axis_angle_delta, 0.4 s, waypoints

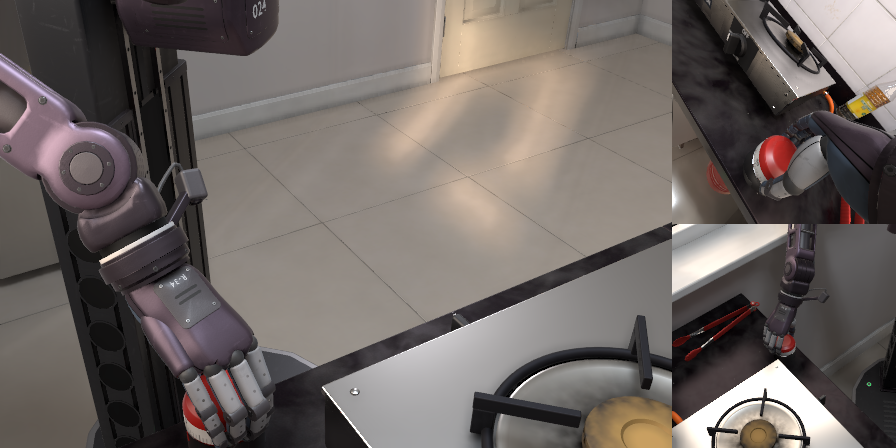R 247 -493 52, 1 0 -100, 90 -43 1, 57, tips 13 4 105, 18 74 105, 3 74 106, -10 71 102, -23 74 92. Camera 437 -879 491, -21 81 -55, 97 25 0

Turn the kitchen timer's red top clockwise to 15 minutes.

position: -0.1 0.0 -0.2; rotation: 0.23 0.90 -0.38 0.2; gripper: 4.0; thumb: 0.3 3.9 -0.8; index: 0.0 -2.0 -0.1; middle: 0.0 -0.9 -0.1; ring: 0.0 -0.3 0.0; little: 0.0 -0.3 0.0
